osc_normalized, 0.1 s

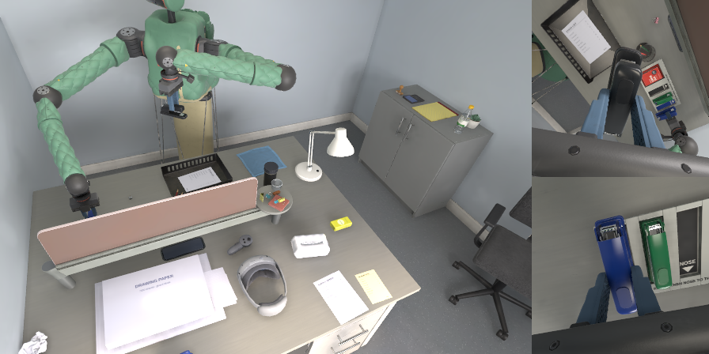R 933 -169 115, 0 0 -100, -51 86 0, 27. L 652 190 591, 0 0 -100, 98 -20 0, 27. Base. Camera 1841 676 1345, -74 -4 -68, -12 99 7

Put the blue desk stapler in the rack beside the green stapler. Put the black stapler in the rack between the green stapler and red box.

[0.010, 0.009, -0.016, 0.012, -0.015, 0.000, 0.68, 0.000, 0.000, 0.000, 0.000, 0.000, 0.000, 0.67, 0.000, 0.000, 0.000]
